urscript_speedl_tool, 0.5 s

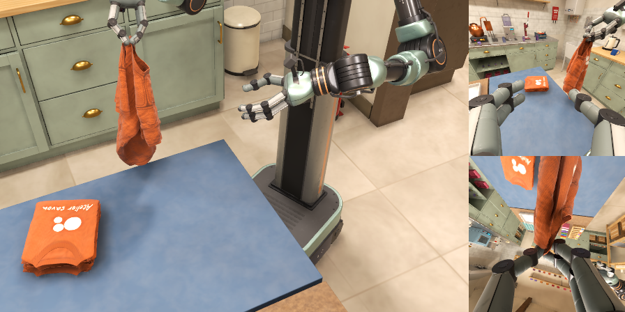R -245 679 1135, 12 63 -77, 89 27 36, 0, tips 0 -11 145, 12 1 146, -12 0 147. L 36 716 949, -94 34 6, 6 0 100, 69, tips 0 44 146, 12 -43 147, -12 -43 147. Base. Camera 1162, 0 68 73, 100 -1 0

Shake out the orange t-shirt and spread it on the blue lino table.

speedl(in_tool([-0.166, 0.016, -0.019, 0.00, 0.00, 0.00]), a=5) # right
rq_move(255) # right
set_thumb([0.000, 0.000, 0.000]) # right
set_index([0.000, 0.000, 0.000]) # right
set_middle([0.000, 0.000, 0.000]) # right
speedl(in_tool([0.001, 0.001, 0.001, 0.00, 0.00, 0.00]), a=5) # left
rq_move(115) # left
set_thumb([0.000, 0.000, 0.000]) # left
set_index([0.000, 0.000, 0.000]) # left
set_middle([0.000, 0.000, 0.000]) # left
set_base([0.000, -0.001, 0.001])
